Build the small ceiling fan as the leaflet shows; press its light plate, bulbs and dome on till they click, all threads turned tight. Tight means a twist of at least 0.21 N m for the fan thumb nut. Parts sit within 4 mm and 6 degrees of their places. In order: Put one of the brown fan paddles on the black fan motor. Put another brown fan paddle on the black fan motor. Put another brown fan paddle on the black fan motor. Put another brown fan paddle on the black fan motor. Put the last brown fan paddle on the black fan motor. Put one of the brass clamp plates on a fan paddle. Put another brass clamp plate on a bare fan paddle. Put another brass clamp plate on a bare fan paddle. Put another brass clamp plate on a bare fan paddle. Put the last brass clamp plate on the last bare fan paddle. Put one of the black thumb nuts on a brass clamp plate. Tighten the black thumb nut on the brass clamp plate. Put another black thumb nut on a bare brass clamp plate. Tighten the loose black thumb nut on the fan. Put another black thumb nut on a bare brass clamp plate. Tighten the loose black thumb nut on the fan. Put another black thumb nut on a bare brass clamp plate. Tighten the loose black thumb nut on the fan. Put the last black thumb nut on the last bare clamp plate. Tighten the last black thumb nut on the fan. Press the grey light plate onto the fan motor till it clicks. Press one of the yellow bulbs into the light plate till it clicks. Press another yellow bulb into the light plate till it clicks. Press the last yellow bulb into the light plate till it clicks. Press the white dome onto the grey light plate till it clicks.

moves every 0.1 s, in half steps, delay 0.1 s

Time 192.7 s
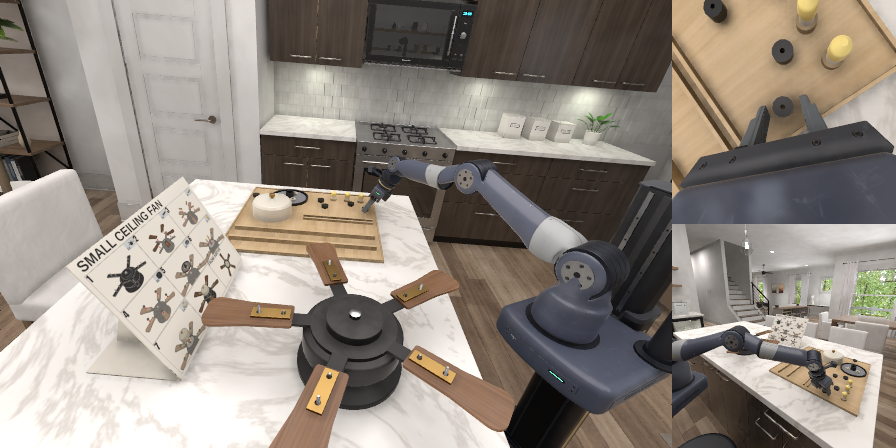C528 R542649566456588518538500593044e608578483

R501498498
hold
hold
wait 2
R501498498500500500490
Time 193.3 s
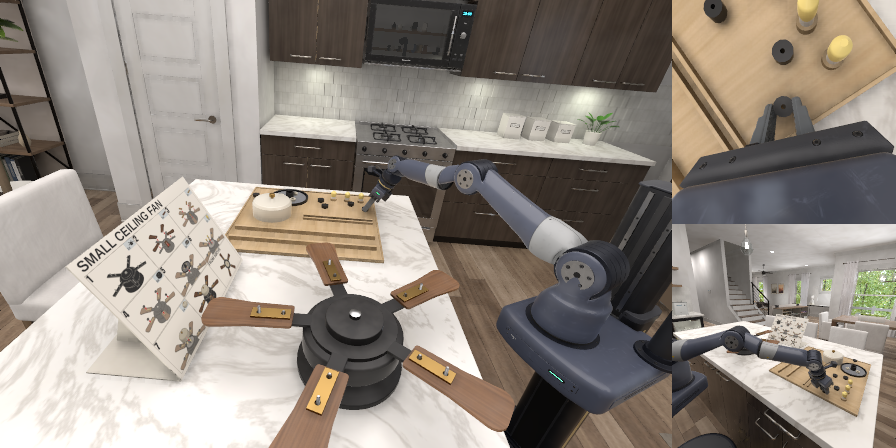C528 R542649566456588518538500593026e608578483

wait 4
R501468498
R499440493
R490430469501496498500
R479438438500488496500
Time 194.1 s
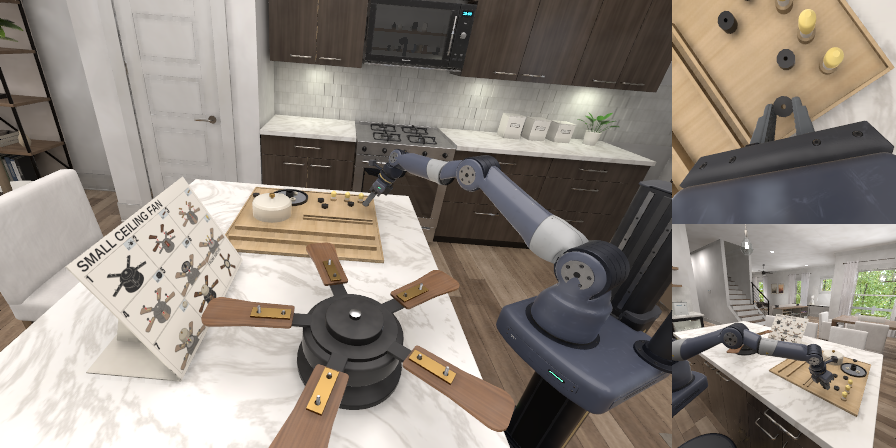C528 R541641565456588518538500593026e609575482

R468446409500482496500
R462456387498480495500
R458466377498478495500
R456470377498476495500
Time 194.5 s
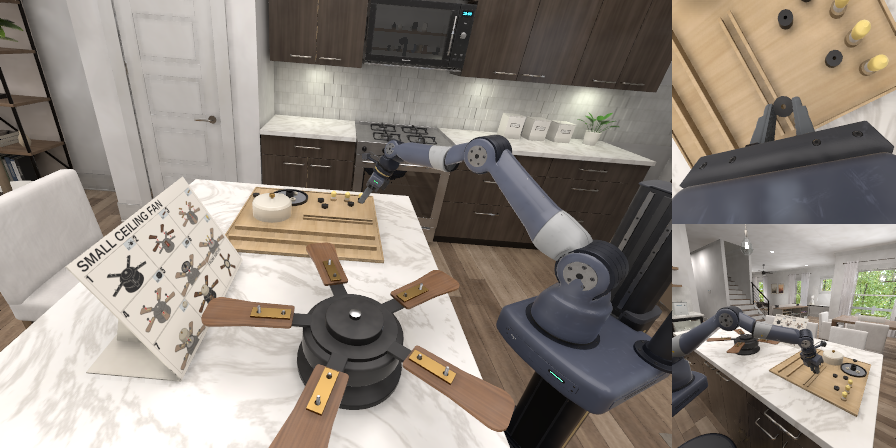C528 R533630545458590513525498597026e607558472

R455472375498476495500
R457472376500476496500
R457472376499476497500
R457472378497476496500
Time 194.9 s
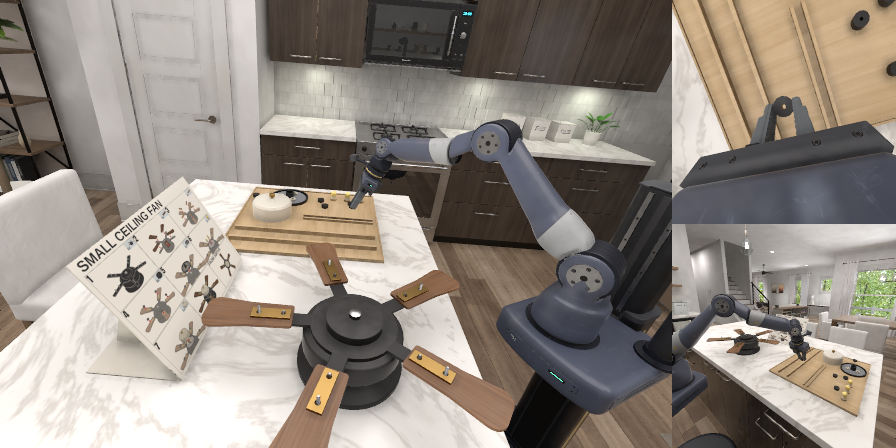C528 R523624518459591505507498600026e603545459

R457472378497476496500
R457470378499476497500
R457470378498476499500
R456472377498476499500
